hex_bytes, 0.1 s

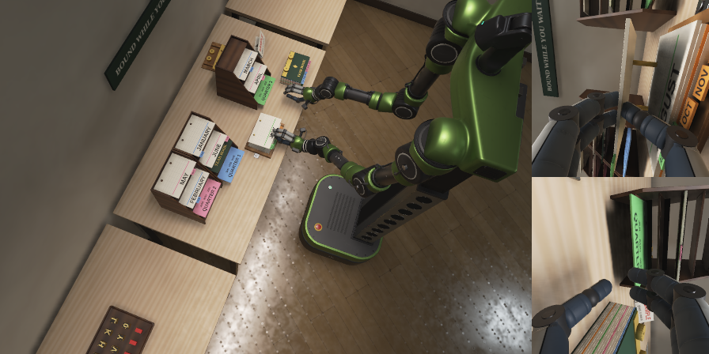R 233 1660 1052, -85 42 32, -39 -91 15, 18, tips 0 -18 145, 12 17 146, -12 17 146. L 164 1647 825, -93 -8 36, -8 100 3, 0, tips 0 8 144, 12 -7 146, -12 -6 146. Base. Camera 1723, 7 94 35, 100 -7 0

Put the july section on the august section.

800800800800800800DC48008008008008008008008008008068137FC800800800FF1800800800800800800800800800800800800
